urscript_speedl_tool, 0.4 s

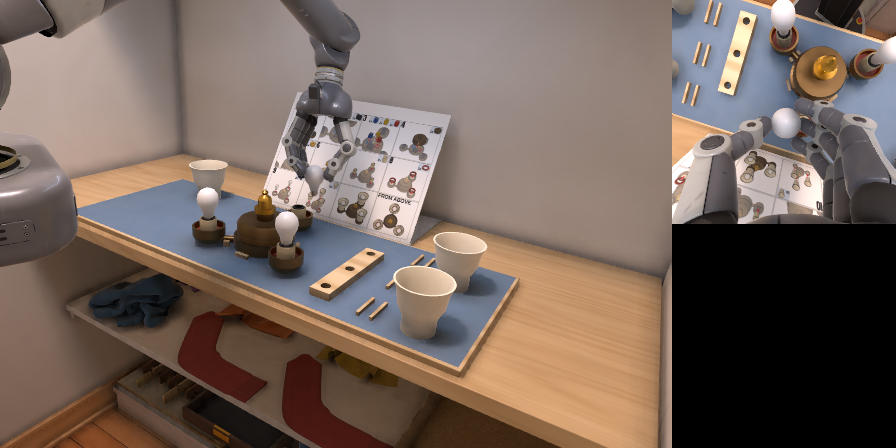R -22 283 988, -8 93 -37, -95 4 30, 35, tips 0 -28 175, 30 22 176, 0 31 179, -30 22 177. Base. Camera 440, 2 38 93, 100 -6 0

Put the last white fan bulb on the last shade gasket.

speedl(in_tool([-0.025, 0.072, 0.004, 0.99, 0.54, -1.25]), a=5)
rq_move(221)
set_thumb([0.000, 0.000, 0.000])
set_index([0.000, 0.000, 0.000])
set_middle([0.000, 0.000, 0.000])
set_ring([0.000, 0.000, 0.000])
set_base([0.000, 0.000, 0.000])
